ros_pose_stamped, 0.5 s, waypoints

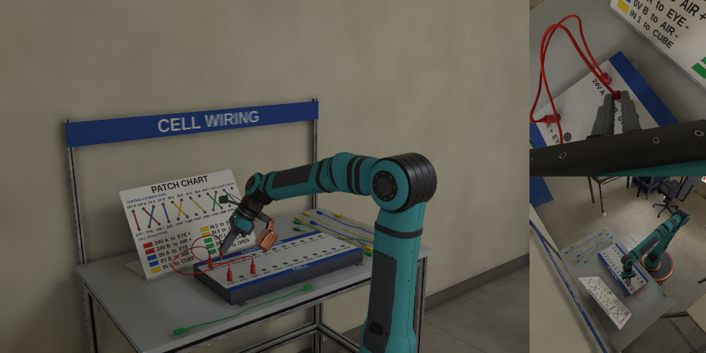R 604 114 98, 25 49 -83, 89 -45 0, 11. Camera -681 878 694, 79 -57 -24, -59 -81 -2
pose: {position: {x: 0.6037, y: 0.1137, z: 0.0981}, orientation: {x: -0.815, y: -0.503, z: -0.246, w: 0.150}}
gripper: {position: 0.0108}

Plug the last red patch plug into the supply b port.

pose: {position: {x: 0.6036, y: 0.1130, z: 0.0844}, orientation: {x: -0.815, y: -0.503, z: -0.246, w: 0.150}}
gripper: {position: 0.0000}
